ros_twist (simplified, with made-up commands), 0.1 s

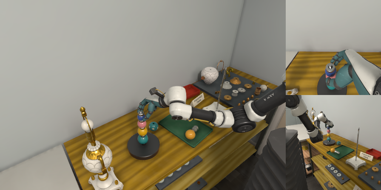R 553 -417 236, 57 13 -81, 22 -98 0, 47, tips 15 15 124, 25 77 125, 7 77 125, -10 42 57, -22 41 52. Base. Camera 578 289 855, -4 -82 -58, -99 9 -6

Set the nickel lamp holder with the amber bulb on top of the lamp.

twist: {linear: {x: -0.113, y: -0.015, z: 0.114}, angular: {x: -0.05, y: 0.07, z: -0.13}}
gripper: {position: 0.058}
thumb: {thumb_x: 0.000, thumb_y: 0.000, thumb_z: 0.000}
index: {index_x: 0.000, index_y: 0.000, index_z: 0.000}
middle: {middle_x: 0.000, middle_y: 0.000, middle_z: 0.000}
ring: {ring_x: 0.001, ring_y: 0.007, ring_z: 0.009}
little: {little_x: 0.004, little_y: -0.005, little_z: 0.021}
cmd_vel: {linear: {x: 0.000, y: 0.000}, angular: {z: 0.00}}
